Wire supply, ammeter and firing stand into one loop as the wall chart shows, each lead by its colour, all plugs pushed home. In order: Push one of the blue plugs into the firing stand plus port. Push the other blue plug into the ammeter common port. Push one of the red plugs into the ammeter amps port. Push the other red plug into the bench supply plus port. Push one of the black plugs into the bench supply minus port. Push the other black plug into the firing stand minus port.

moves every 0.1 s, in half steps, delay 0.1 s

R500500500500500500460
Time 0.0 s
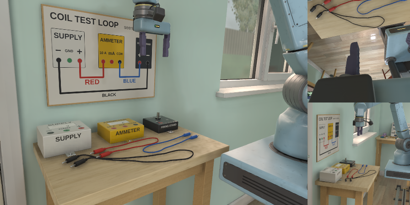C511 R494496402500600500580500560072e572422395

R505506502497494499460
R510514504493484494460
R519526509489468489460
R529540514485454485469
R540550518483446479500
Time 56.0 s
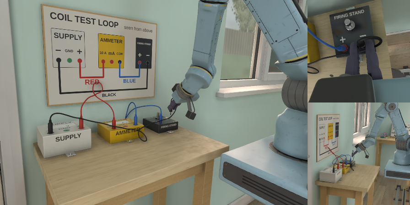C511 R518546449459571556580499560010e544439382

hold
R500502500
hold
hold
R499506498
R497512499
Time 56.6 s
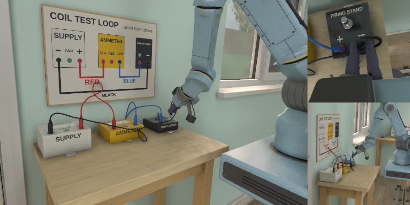C511 R518548449459571556580499560010e543440383

R497514499
R500510500
R500510500
R500510500
R500508500
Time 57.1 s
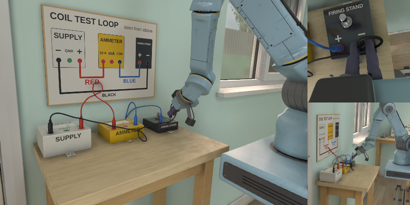C511 R518551449459571557580499560010e540442383

R502506499
hold
R500504500
hold
hold
R500510500
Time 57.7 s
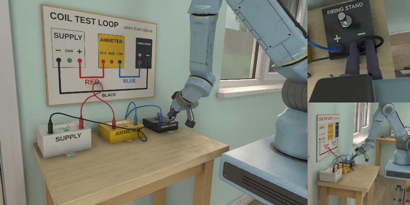C511 R518552449459571557580499560010e539443383

R500518500
R500520500
R502520499
R500518500
R500514500
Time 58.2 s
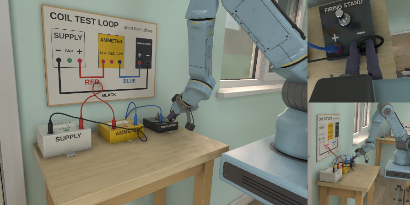C511 R518554449458570557580499560010e536446383

R500508500
R500500500
hold
hold
R500500500500500500510
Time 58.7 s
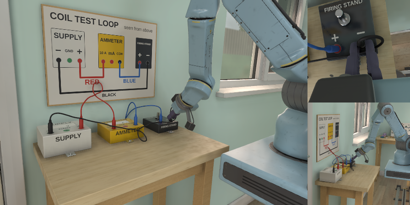C511 R518554449459571557580499560010e537445384

R500500500500500500509
hold
hold
R501498497
R506486489
